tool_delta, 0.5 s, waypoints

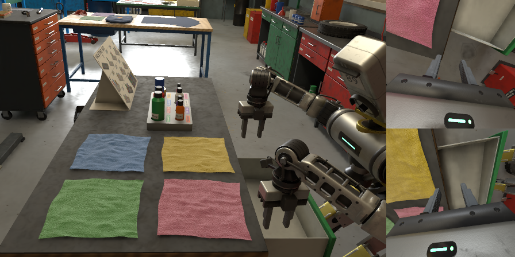R 241 540 1026, 0 100 0, 99 0 15, 48. L 250 591 635, 0 100 0, 99 0 15, 44. Base. Camera 1474, 3 46 89, 100 -6 0

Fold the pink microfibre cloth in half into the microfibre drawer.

R500500500500501501500 L500500501 B519500448
